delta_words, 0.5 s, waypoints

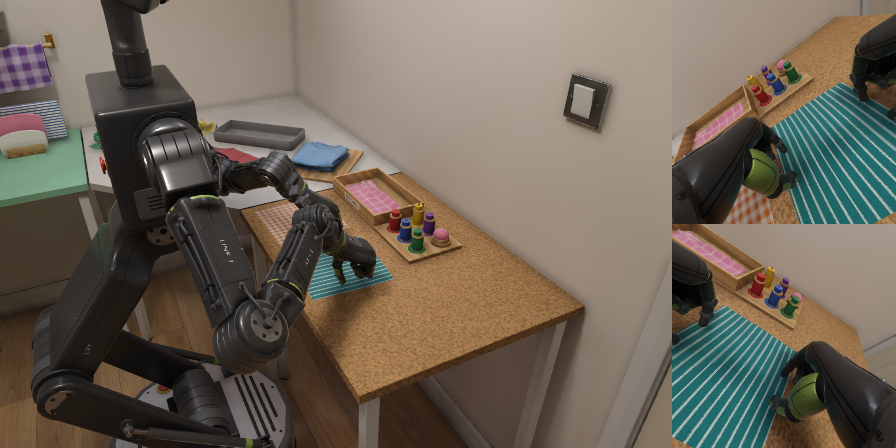R 26 704 926, -6 99 13, 91 0 42, 18, tips 15 24 124, 15 70 125, 7 43 74, -10 40 66, -22 39 60. L -36 704 1078, 4 99 -13, -94 0 -33, 18, tips 15 -24 124, 15 -70 125, 7 -44 74, -10 -40 66, -22 -39 60. Base. Camera 731, -1 52 85, 100 1 0

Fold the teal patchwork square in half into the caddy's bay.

R down 18 away 1 open 1t500500500i500500500m500500499r500500500l500500499 L down 17 away 2 open 1t500501500i500500500m500500500r499500500l500500500 B500500500
